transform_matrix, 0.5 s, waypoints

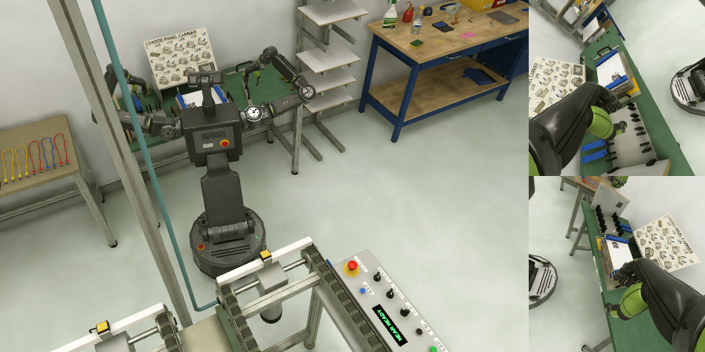R 348 -267 1167, 1 0 -100, 43 90 1, 51, tips 15 14 124, 21 79 125, 4 79 125, -13 80 122, -27 81 109. L 386 356 1147, -2 6 -100, -37 93 6, 26, tips 15 -26 124, 21 -67 125, 4 -67 125, -12 -68 122, -28 -70 109. Base. Camera -1560 36 2442, 67 -13 -73, -20 -98 -1
right matrix: -0.903 0.429 0.014 0.348 0.429 0.903 0.005 -0.267 -0.011 0.011 -1.000 1.167; gripper: 0.051; thumb: 0.015 0.014 0.124; index: 0.021 0.079 0.125; middle: 0.004 0.079 0.125; ring: -0.013 0.080 0.122; little: -0.027 0.081 0.109
left matrix: -0.928 -0.372 -0.019 0.386 -0.372 0.926 0.056 0.356 -0.003 0.059 -0.998 1.147; gripper: 0.026; thumb: 0.015 -0.026 0.124; index: 0.021 -0.067 0.125; middle: 0.004 -0.067 0.125; ring: -0.012 -0.068 0.122; little: -0.028 -0.070 0.109
base: 0.000 0.000 0.000

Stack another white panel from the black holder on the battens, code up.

right matrix: -0.903 0.429 0.014 0.348 0.429 0.903 0.006 -0.268 -0.011 0.011 -1.000 1.167; gripper: 0.050; middle: 0.004 0.080 0.125
left matrix: -0.940 -0.342 -0.019 0.405 -0.342 0.936 0.078 0.397 -0.009 0.080 -0.997 1.136; gripper: 0.027; index: 0.021 -0.068 0.125; middle: 0.004 -0.068 0.125
